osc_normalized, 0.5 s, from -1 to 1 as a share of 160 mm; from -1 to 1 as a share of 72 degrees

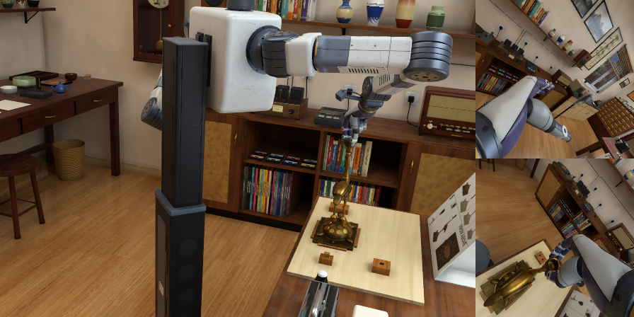R 422 -112 332, 0 0 -100, 30 95 0, 23, tips 18 28 124, 23 66 125, 6 66 125, -10 43 56, -22 42 51. L 265 492 533, 79 -59 -14, -60 -80 -4, 96, tips 15 12 123, 21 -106 124, 4 -106 125, -13 -107 122, -28 -104 102. Base. Camera -566 -1277 782, 42 84 -34, 90 -43 6

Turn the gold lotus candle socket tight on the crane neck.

[-0.013, -0.015, 0.003, -0.001, 0.000, 0.128, 0.84, -0.008, -0.013, 0.006, -0.001, 0.008, 0.001, -0.001, 0.006, 0.006, 0.000, 0.000, 0.000, 0.000, 0.000, 0.000, 0.000, 0.000, 0.000, 0.000, 0.000, 0.000, -1.00, 0.000, 0.000, 0.000, 0.000, 0.000, 0.000, 0.000, 0.000, 0.000, 0.000, 0.000, 0.000, 0.000, 0.000, 0.000, 0.000, 0.000, 0.000]
